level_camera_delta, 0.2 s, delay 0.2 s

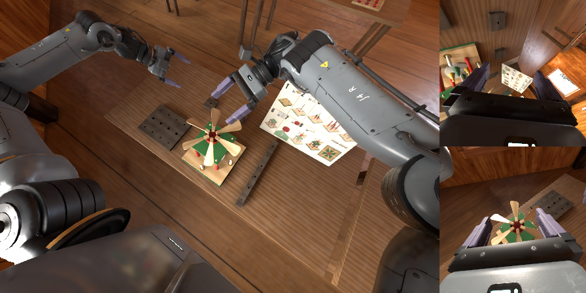R 12 374 275, -74 58 -34, -42 -1 91, 94. L -162 470 519, 68 71 18, 47 -61 64, 94. Base. Head 35 69. Camera 772, 0 93 36, 100 0 0

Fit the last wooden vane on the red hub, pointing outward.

done
